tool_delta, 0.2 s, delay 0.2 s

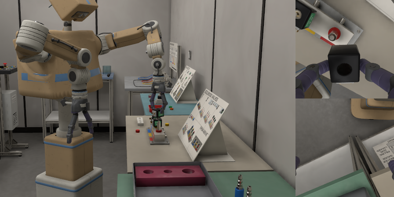R -260 409 1375, 1 100 0, 43 0 90, 126, tips 0 -74 146, 0 74 147. L 57 401 1799, 1 100 0, 64 -1 -77, 35, tips 0 26 145, 0 -26 147. Base. Camera 1426, 0 19 98, 100 -1 0

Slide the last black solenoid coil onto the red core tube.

R500501500500500500500i500500500 L529475517501500570485t500479491i500533486 B500500500
